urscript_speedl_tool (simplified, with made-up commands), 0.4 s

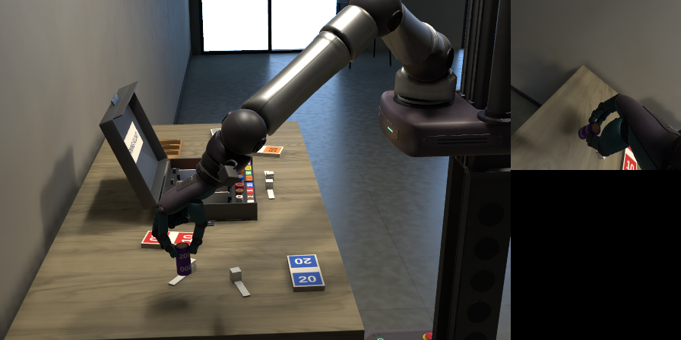R -138 570 1063, 0 100 0, -100 0 -5, 18, tips 15 29 124, 24 61 126, 6 63 125, -10 41 57, -22 41 52. Base. Camera 671, -1 37 93, 100 1 0

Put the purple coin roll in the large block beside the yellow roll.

speedl(in_tool([-0.250, -0.048, -0.072, 0.00, 0.00, 0.00]), a=5)
rq_move(246)
set_thumb([0.000, 0.000, 0.000])
set_index([0.000, 0.000, 0.000])
set_middle([0.000, 0.000, 0.000])
set_ring([0.000, 0.003, -0.003])
set_little([-0.001, 0.002, -0.002])
set_base([0.000, 0.000, 0.000])
